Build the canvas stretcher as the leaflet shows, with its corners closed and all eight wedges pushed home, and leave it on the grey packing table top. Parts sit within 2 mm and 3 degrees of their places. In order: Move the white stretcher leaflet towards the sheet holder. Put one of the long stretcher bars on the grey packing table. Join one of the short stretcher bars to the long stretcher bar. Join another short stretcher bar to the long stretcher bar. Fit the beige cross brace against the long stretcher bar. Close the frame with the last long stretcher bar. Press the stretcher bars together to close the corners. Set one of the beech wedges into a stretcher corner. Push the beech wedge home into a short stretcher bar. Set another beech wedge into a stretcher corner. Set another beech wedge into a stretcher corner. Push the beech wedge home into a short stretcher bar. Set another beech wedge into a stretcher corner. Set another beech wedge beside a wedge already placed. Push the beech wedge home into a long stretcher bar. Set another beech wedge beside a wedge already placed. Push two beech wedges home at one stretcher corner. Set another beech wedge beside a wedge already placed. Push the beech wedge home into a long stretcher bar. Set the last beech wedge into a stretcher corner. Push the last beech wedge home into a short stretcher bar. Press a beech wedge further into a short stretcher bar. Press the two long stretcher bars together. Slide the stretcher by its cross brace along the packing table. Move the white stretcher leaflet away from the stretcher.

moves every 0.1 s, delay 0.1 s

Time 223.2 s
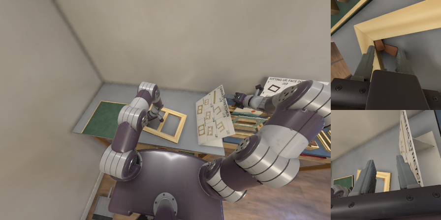C556 R599634367471561573586550492040e583549287 L464713360461590482574542553042e479597343

L500500499496510496500
hold
L499499499
hold
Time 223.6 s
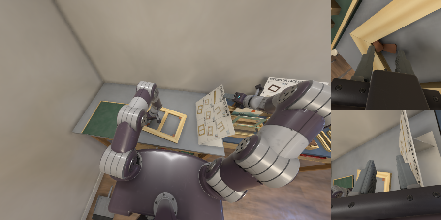C556 R599634367471561573586550492040e583549287 L464713360463591483582541541042e478597343

hold
L499502499
L499504499
L499506500
L498506500500499501500
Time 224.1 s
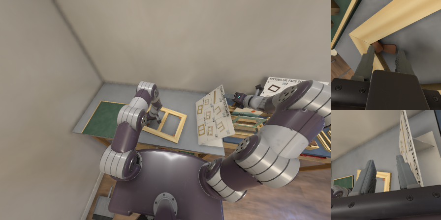C556 R599634367471561574586550492040e583549287 L464715360463591482581541541042e478599343

L497504499
L496502498
L495500499
L494500500
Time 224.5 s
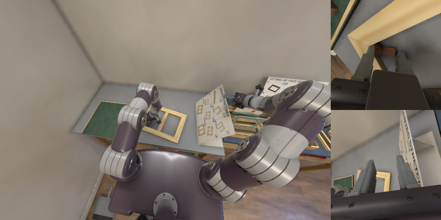C556 R599634367471561574586550492040e583549287 L463716360462591482581542541042e477600344

L492500501
L491500501
L492500499
L492500497
